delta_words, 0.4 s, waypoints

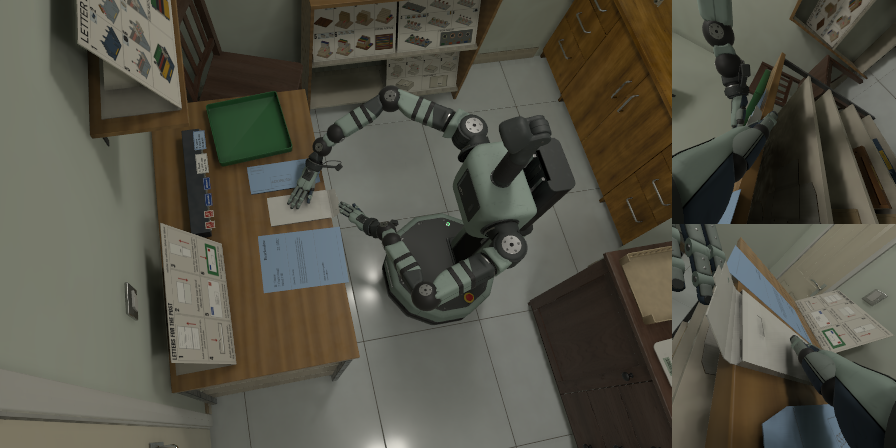R 9 1794 835, -12 97 -20, -47 -23 -85, 25, tips 47 87 62, 22 120 82, 4 129 85, -15 122 81. L 185 1808 731, -29 96 5, 64 23 -73, 25, tips 47 -87 62, 22 -121 81, 4 -128 86, -15 -121 82. Base. Camera 2589, 6 93 37, 100 -7 0

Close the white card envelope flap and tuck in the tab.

R right 1 down 7 away 3 tipaway 1 tipright 1 close 15t500500500i500499501m500487513r500500499 L left 11 up 24 near 1 tipaway 2 tipright 5 close 1i500501501m500500500r499499499 B500500500
